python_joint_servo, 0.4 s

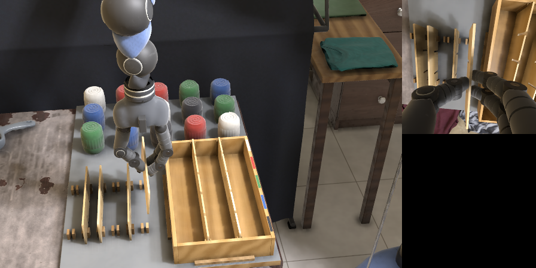R joints 86 71 -117 101 -60 -8 -16, 612 -591 156, 1 -1 -100, -70 71 -1, 0, tips 0 -9 176, 15 11 177, -15 11 177. Torso joints 905. Camera 1306 68 972, -64 -47 -61, -59 81 -1
arm.servo_j([1.508, 1.246, -2.036, 1.764, -1.055, -0.133, -0.283])
arm.gripper.move(0.000)
arm.move_thumb(0.000, -0.009, 0.176)
arm.move_index(0.015, 0.011, 0.177)
arm.move_middle(-0.015, 0.011, 0.177)
torso.move(0.905)

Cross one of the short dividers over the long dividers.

arm.servo_j([1.548, 1.195, -2.083, 1.846, -1.073, -0.143, -0.664])
arm.gripper.move(0.001)
arm.move_thumb(0.000, 0.013, 0.164)
arm.move_index(0.015, -0.007, 0.169)
arm.move_middle(-0.015, -0.007, 0.169)
